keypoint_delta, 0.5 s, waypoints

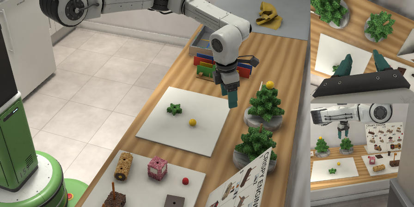R 251 750 1041, 18 98 3, 17 0 -99, 64. Base. Camera 971, 0 60 80, 100 0 0

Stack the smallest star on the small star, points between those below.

R363512626463501504521501525 B500500500
